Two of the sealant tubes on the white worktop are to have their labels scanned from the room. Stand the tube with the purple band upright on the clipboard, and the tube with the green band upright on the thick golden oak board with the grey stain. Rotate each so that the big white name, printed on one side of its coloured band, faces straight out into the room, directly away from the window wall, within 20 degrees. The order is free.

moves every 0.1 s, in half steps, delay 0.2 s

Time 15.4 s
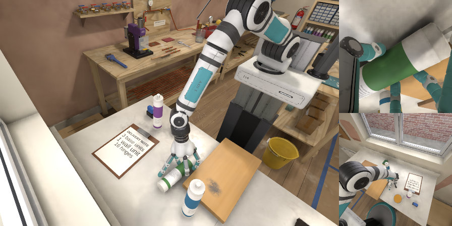C542 R532669354520594472565466432057t500464647i613464629m521530647r478530646l387463629e563522400

Rm499498500r503496500
Rt500508497i499500500m497495498r503496498l501500500
Rt500518492i497501503m492489494r507490495l503501503
Rt500526487i494502505m488483490r511484491l506502505
R501490502t500525487i494502505m488482490r511483491l506502505
R501476502499500498500t500524488i494502505l506502505
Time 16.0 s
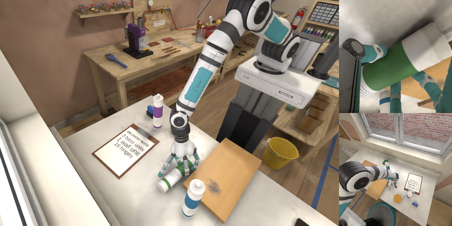C542 R532669354520594472565466432049t500468646i612464630m519526646r481527646l388464630e563522400

R497460513499504498500i494502505l506502505
R496448527498510496500i494502505m491482491r508484493l506502505
R498444532496520493500i494502504m492481491r506485493l506502504
R505448527494530487500t500524488i495501503m493481492r504486494l506502504
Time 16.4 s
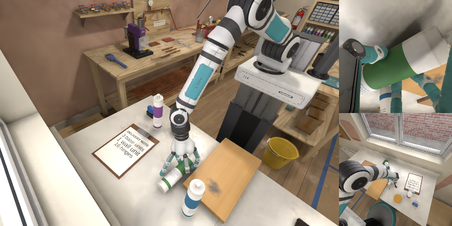C542 R532665354520594472564465431044t500469646i605466636m516526645r485525645l395466636e564519402

R506454517490534485500m495481493
R507460505490534485500i495501503m496481493r504485494l505502503
R508464498490532485500
R507466492490532485500i496502503m497480492r503485494
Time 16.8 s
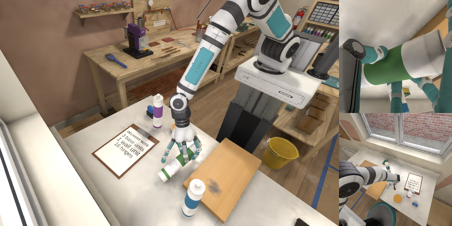C542 R533654359521591463546458422043t500469646i598468641m514525645r485524645l402468641e566510409

R506468490487532484500r503485493l503501501
R503466487487532484500
R499468485487532484500i501500499m498479491r502485493l503501501
R497468481486532485500t500525487l503501501
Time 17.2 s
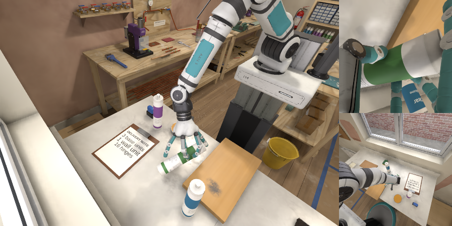C542 R534648358521586453523449417042t500469646i595469643m515525645r485523645l406469643e567506412

R495470482486532485500m499479491
R495470480485532483500i499500500m499479492r501485494
R492470479485532483500i497501501m500479492
R488470481486530485500
